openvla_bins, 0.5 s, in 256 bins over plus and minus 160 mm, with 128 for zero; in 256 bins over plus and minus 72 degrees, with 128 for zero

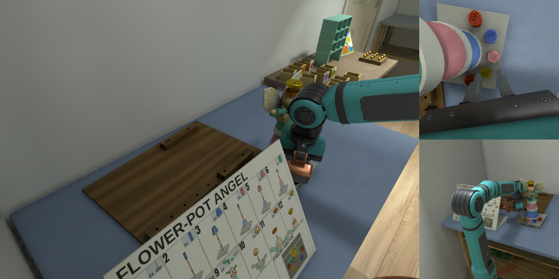R 243 84 766, 5 72 69, 93 21 -29, 31. Base. Camera 586, 1 -81 -58

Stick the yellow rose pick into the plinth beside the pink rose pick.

164 120 106 128 128 128 73 128 128 128
